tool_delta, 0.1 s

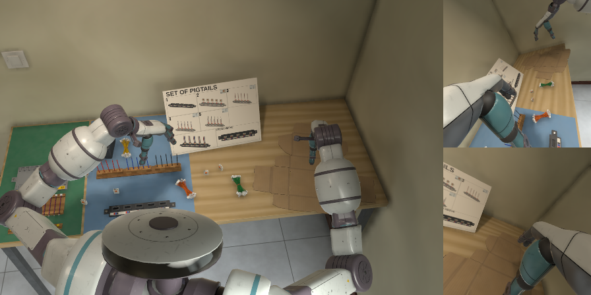R 379 1348 1110, 2 100 9, 21 -9 97, 119, tips 21 -14 152, 30 130 154, 6 130 154. L -219 1290 1033, 4 100 -5, -70 0 -71, 119, tips 21 14 152, 30 -130 154, 6 -130 154. Base. Camera 2403, 1 78 63, 100 -1 0

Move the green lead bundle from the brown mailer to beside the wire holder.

R500500500500500500500t500500500i500500500m500500500 L523476515500498507500 B500500500
